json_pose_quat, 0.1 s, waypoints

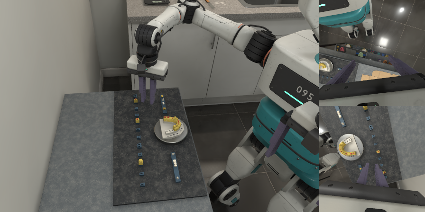R 422 -372 956, 0 1 -100, 65 -76 0, 23. L 322 137 1094, 0 0 -100, 0 100 0, 128. Camera 746 226 1584, -38 -61 -70, -86 51 3
{"right": {"position": [0.422, -0.372, 0.956], "rotation": [0.003, -0.938, -0.346, -0.001], "gripper": 0.023}, "left": {"position": [0.322, 0.137, 1.094], "rotation": [0.000, 0.000, 1.000, 0.000], "gripper": 0.128}}

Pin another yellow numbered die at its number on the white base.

{"right": {"position": [0.427, -0.401, 0.953], "rotation": [0.000, -0.911, -0.411, -0.002]}}
